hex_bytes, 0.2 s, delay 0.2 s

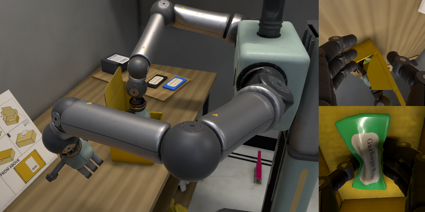R -91 776 981, 0 100 0, 99 0 -16, 34, tips 0 -27 145, 23 25 147, 0 25 147, -23 25 147. L -233 627 699, -1 82 58, -77 -38 52, 45, tips 0 32 145, 23 -30 147, 0 -30 147, -23 -30 147. Base. Camera 799, -1 54 84, 100 2 0

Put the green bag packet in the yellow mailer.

8008008008008008009CF80075880D8008AE7FF8008AE8068008B9809800800800800800800A5A800800800800800800800800800800800800800800800
